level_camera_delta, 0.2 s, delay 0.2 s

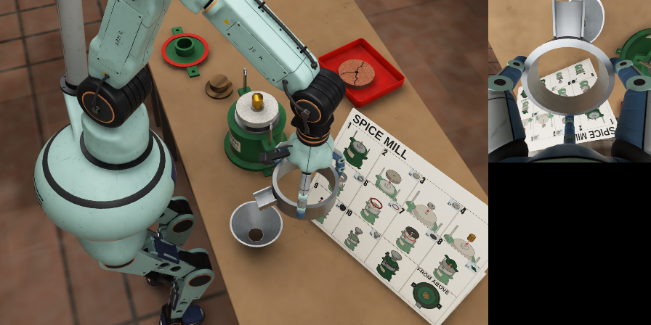R 128 1004 669, 1 100 -1, 19 1 98, 126, tips 0 -74 147, 60 35 147, -60 35 147. Base. Camera 1275, 0 82 58, 100 0 0

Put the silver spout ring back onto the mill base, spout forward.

R471475596501499500485t500523503i466481500m534481500 B500500500
